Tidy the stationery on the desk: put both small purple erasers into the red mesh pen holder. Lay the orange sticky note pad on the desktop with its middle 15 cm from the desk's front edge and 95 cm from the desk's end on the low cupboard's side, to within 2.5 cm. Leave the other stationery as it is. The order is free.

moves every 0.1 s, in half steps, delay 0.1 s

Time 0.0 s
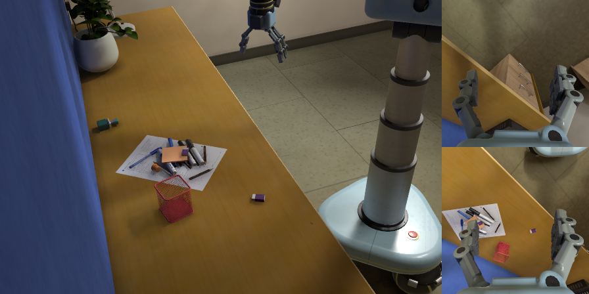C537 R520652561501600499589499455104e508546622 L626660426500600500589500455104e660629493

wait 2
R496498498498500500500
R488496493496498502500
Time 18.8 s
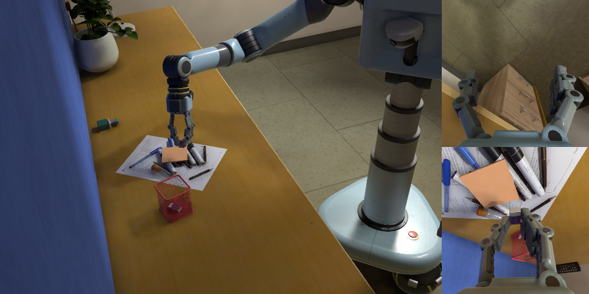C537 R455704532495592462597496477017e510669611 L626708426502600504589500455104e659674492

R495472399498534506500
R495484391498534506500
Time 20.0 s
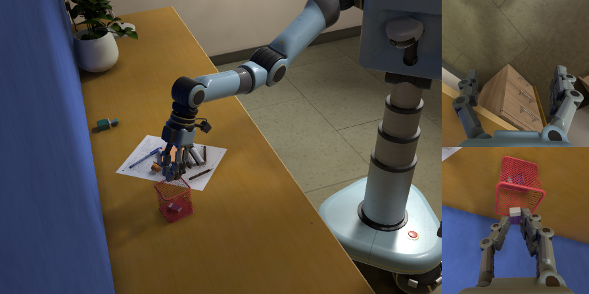C537 R453696483470591471573502431017e523659558 L626708426502600504589500455104e659674492

hold
hold
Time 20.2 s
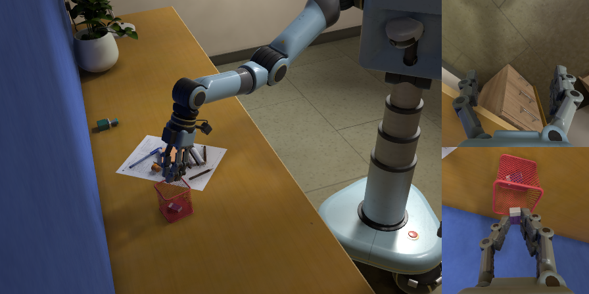C537 R453696483469591471572502431017e523659558 L626708426502600504589500455104e659674492

R500506502
R500514500
R498526498
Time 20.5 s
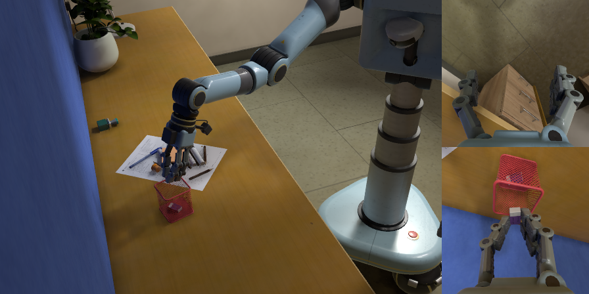C537 R453697483469591471573502431017e524659558 L626708426502600504589500455104e659674492

R498532498
R498532500
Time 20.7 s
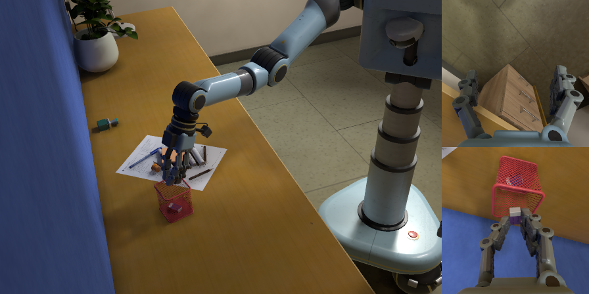C537 R453700483470591471573502431017e524659557 L626708426502600504589500455104e659674492

R500528500
R500518500
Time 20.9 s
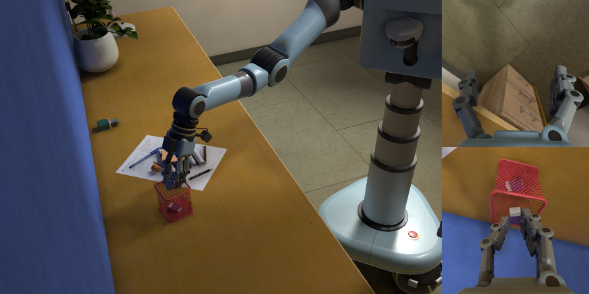C537 R452704483469591471572502431017e524660558 L626708426502600504589500455104e659674492

R500510500
hold
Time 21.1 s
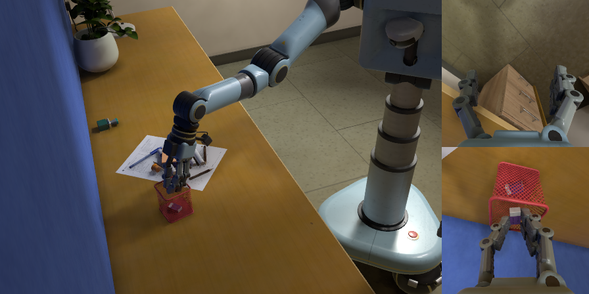C537 R452706483469591471572502431017e524660557 L626708426502600504589500455104e659674492

hold
hold
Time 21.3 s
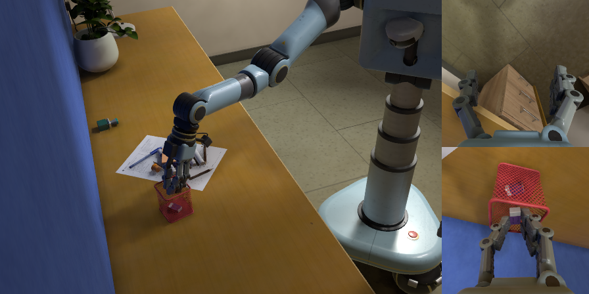C537 R452706482469591471573502431017e524660557 L626708426502600504589500455104e659674492

R500498500500500500510
R500498500500500500509
hold
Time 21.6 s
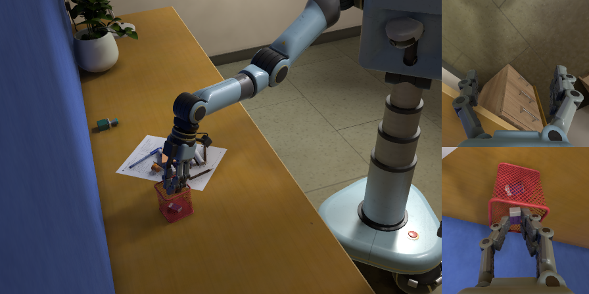C537 R452706482469591471573502431021e524660557 L626708426502600504589500455104e659674492

hold
R502494500
